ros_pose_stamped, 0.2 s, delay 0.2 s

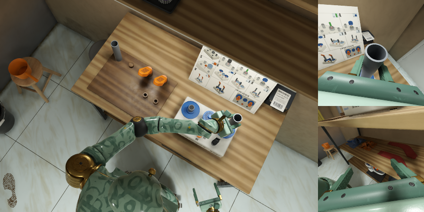R 287 -258 702, 68 63 -37, 70 -71 5, 110. L 599 -198 1038, 67 -54 -52, -63 -78 0, 40. Base. Camera 144 -47 2266, 26 15 -95, 51 -86 0
right_pose: {position: {x: 0.2869, y: -0.2583, z: 0.7017}, orientation: {x: -0.762, y: -0.326, z: -0.525, w: 0.192}}
right_gripper: {position: 0.1100}
left_pose: {position: {x: 0.5994, y: -0.1977, z: 1.0376}, orientation: {x: 0.822, y: -0.290, z: 0.463, w: 0.162}}
left_gripper: {position: 0.0398}
base: {forward: 0.0000, left: 0.0000, turn_left: 0.000}

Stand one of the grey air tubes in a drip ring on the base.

right_pose: {position: {x: 0.2868, y: -0.2581, z: 0.7018}, orientation: {x: -0.762, y: -0.326, z: -0.525, w: 0.192}}
left_pose: {position: {x: 0.5972, y: -0.1971, z: 1.0275}, orientation: {x: 0.822, y: -0.290, z: 0.463, w: 0.162}}
left_gripper: {position: 0.0000}
base: {forward: 0.0000, left: -0.0001, turn_left: 0.000}
